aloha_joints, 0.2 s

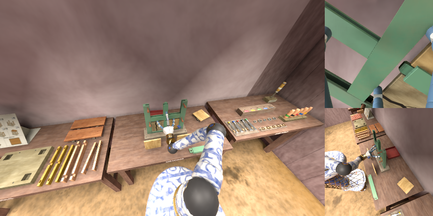R joints 45 92 40 116 -42 -93 133, 619 -2 251, 98 0 20, 20 0 -98, 142, tips 0 -82 147, 71 39 147, -71 39 147. Torso joints 592. Base. Head -10 43. Camera 22 136 942, 72 -13 -68, -18 -98 0
[0.784, 1.597, 0.693, 2.018, -0.738, -1.622, 2.327, 1.00, 0.000, -0.082, 0.147, 0.071, 0.039, 0.147, -0.071, 0.039, 0.147, 0.592, 0.000, 0.000, 0.000, -0.178, 0.750]

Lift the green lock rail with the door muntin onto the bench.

[0.771, 1.623, 0.683, 1.973, -0.789, -1.654, 2.340, 0.92, 0.000, -0.082, 0.146, 0.066, 0.032, 0.149, -0.066, 0.034, 0.149, 0.592, 0.000, 0.000, 0.000, -0.178, 0.750]
